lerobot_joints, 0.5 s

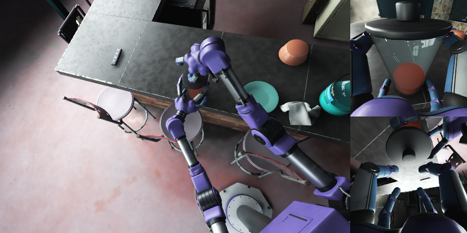R joints 89 -4 42 41 -123 0, 876 -207 290, 53 1 -85, 58 72 38, 78, tips 0 -49 179, 49 0 179, 0 49 179, -49 0 179. L joints 56 -19 45 76 -64 84, 851 -195 97, 44 -88 -16, -59 -41 70, 179, tips 0 102 178, 101 -2 178, 0 -97 179, -97 0 179. Camera 414 100 1096, 35 -9 -93, -61 -78 -15
{"right_j1.pos": 88.6, "right_j2.pos": -4.0, "right_j3.pos": 42.4, "right_j4.pos": 40.8, "right_j5.pos": -122.6, "right_j6.pos": -0.5, "right_grip.pos": 40, "right_thumb_x.pos": 0.0, "right_thumb_y.pos": -48.8, "right_thumb_z.pos": 178.9, "right_index_x.pos": 48.6, "right_index_y.pos": 0.0, "right_index_z.pos": 178.5, "right_middle_x.pos": 0.0, "right_middle_y.pos": 48.6, "right_middle_z.pos": 178.5, "right_ring_x.pos": -48.6, "right_ring_y.pos": 0.0, "right_ring_z.pos": 178.5, "left_j1.pos": 55.8, "left_j2.pos": -18.7, "left_j3.pos": 45.3, "left_j4.pos": 75.9, "left_j5.pos": -63.6, "left_j6.pos": 84.3, "left_grip.pos": 92, "left_thumb_x.pos": 0.0, "left_thumb_y.pos": 102.0, "left_thumb_z.pos": 178.2, "left_index_x.pos": 101.4, "left_index_y.pos": -1.5, "left_index_z.pos": 178.2, "left_middle_x.pos": 0.0, "left_middle_y.pos": -97.0, "left_middle_z.pos": 179.2, "left_ring_x.pos": -97.1, "left_ring_y.pos": 0.0, "left_ring_z.pos": 179.1}

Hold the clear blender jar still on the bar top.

{"right_j1.pos": 88.5, "right_j2.pos": -4.0, "right_j3.pos": 42.5, "right_j4.pos": 40.8, "right_j5.pos": -122.7, "right_j6.pos": -0.4, "right_grip.pos": 40, "right_thumb_x.pos": 0.0, "right_thumb_y.pos": -49.0, "right_thumb_z.pos": 178.2, "right_index_x.pos": 48.9, "right_index_y.pos": 0.0, "right_index_z.pos": 178.6, "right_middle_x.pos": 0.0, "right_middle_y.pos": 48.9, "right_middle_z.pos": 178.6, "right_ring_x.pos": -48.9, "right_ring_y.pos": 0.0, "right_ring_z.pos": 178.6, "left_j1.pos": 55.6, "left_j2.pos": -18.6, "left_j3.pos": 45.4, "left_j4.pos": 76.0, "left_j5.pos": -63.6, "left_j6.pos": 84.3, "left_grip.pos": 84, "left_thumb_x.pos": 0.0, "left_thumb_y.pos": 107.2, "left_thumb_z.pos": 178.7, "left_index_x.pos": 105.4, "left_index_y.pos": 0.5, "left_index_z.pos": 178.9, "left_middle_x.pos": 0.0, "left_middle_y.pos": -74.9, "left_middle_z.pos": 179.0, "left_ring_x.pos": -82.0, "left_ring_y.pos": 0.0, "left_ring_z.pos": 179.0}
